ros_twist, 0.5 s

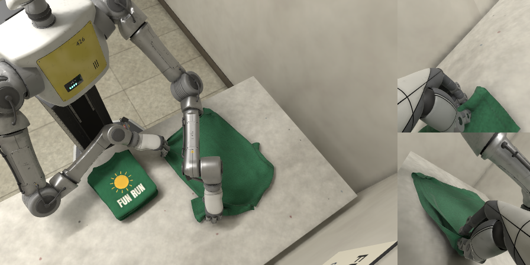R 421 36 36, 22 15 -96, 79 55 26, 0, tips 20 56 130, 25 65 137, 5 58 134, -11 54 132. L 736 -55 15, 0 0 -100, -71 71 0, 0, tips 19 -48 130, 24 -64 134, 6 -64 133, -11 -64 131. Base. Camera 817 -301 1165, -25 39 -89, 81 58 3

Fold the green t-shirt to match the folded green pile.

right_twist: {linear: {x: 0.000, y: 0.000, z: 0.000}, angular: {x: 0.00, y: 0.00, z: 0.00}}
right_gripper: {position: 0.000}
right_thumb: {thumb_x: 0.000, thumb_y: 0.000, thumb_z: 0.000}
right_index: {index_x: 0.000, index_y: 0.000, index_z: 0.000}
right_middle: {middle_x: 0.000, middle_y: 0.000, middle_z: 0.000}
right_ring: {ring_x: 0.000, ring_y: 0.000, ring_z: 0.000}
left_twist: {linear: {x: -0.003, y: 0.002, z: 0.001}, angular: {x: 0.00, y: 0.00, z: 0.00}}
left_gripper: {position: 0.000}
left_thumb: {thumb_x: 0.002, thumb_y: -0.009, thumb_z: -0.004}
left_index: {index_x: 0.000, index_y: 0.007, index_z: -0.003}
left_middle: {middle_x: 0.000, middle_y: 0.006, middle_z: -0.002}
left_ring: {ring_x: 0.000, ring_y: 0.006, ring_z: 0.000}
cmd_vel: {linear: {x: 0.000, y: 0.000}, angular: {z: 0.000}}
